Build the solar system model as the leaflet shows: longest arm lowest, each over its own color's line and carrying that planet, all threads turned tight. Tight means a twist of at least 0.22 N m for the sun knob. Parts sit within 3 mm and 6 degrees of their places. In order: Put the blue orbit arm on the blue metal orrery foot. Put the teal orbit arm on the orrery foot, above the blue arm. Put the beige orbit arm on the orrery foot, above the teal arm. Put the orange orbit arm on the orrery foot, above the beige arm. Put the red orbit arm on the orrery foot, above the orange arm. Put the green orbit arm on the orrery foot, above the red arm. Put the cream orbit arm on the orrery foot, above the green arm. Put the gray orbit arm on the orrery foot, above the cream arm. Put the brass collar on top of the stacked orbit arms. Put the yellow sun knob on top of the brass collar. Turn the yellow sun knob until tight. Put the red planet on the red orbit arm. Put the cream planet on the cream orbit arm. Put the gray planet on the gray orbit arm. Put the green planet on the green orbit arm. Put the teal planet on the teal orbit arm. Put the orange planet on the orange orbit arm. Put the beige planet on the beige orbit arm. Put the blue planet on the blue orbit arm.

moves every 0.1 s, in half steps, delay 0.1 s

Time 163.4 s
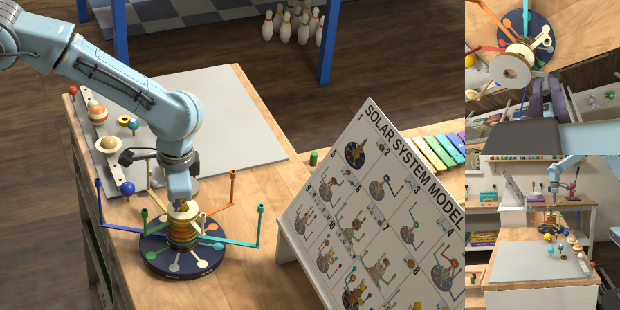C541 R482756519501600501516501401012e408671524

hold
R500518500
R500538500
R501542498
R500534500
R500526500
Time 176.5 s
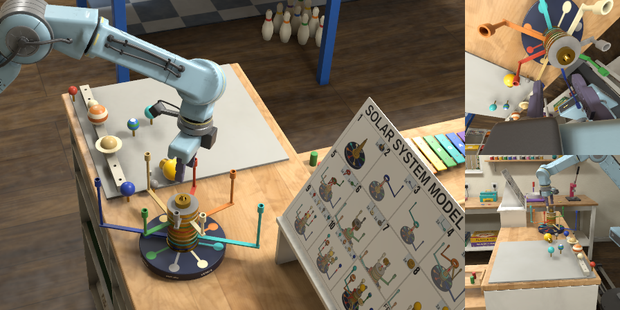C541 R487758544490599496465492407043e417681542

R513506571496546530500
R514506573498546529500
R514514575502546530500
R510524578506546530500
R508544577509542529500
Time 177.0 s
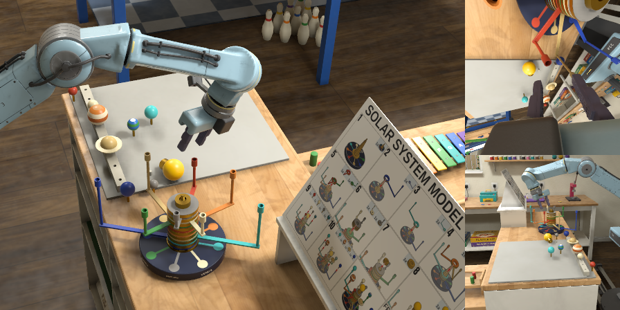C541 R491759565460592503432473432043e432701551

R505566570508538524500
R498584559508530520500
R492594542508520513500
R489594526506512506500
R490582516503506503500
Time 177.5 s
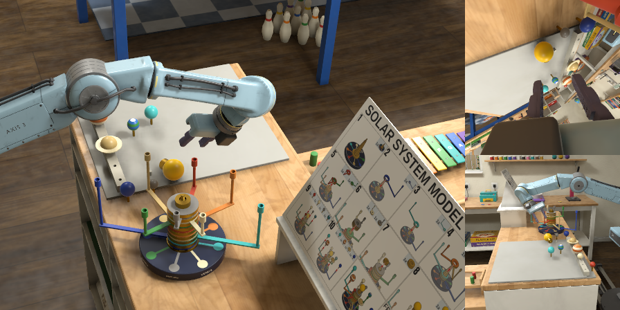C541 R491777582446581523421461453043e440721554

R493554508
R495524502
hold
hold
hold
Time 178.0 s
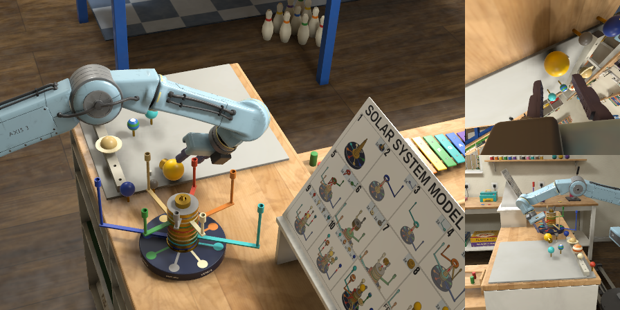C541 R489789584446580525420460455043e441725556

hold
R500500500500500500517
hold
hold
hold
hold
